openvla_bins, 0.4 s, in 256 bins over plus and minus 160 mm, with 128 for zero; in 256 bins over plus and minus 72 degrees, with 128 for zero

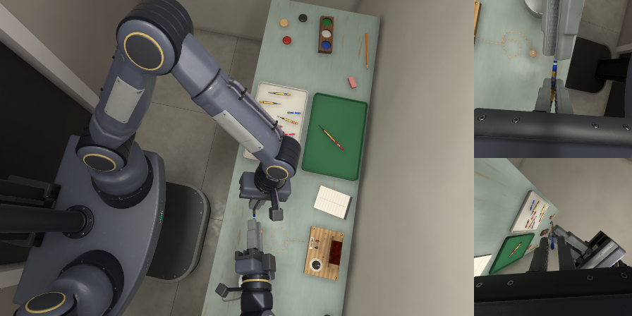R 43 169 775, 0 -84 54, -52 -46 -72, 13. L 46 118 797, -19 53 83, -98 -11 -15, 6. Camera 982, 0 -22 -98

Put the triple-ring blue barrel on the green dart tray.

128 128 128 128 199 82 30 129 129 128 128 119 134 0
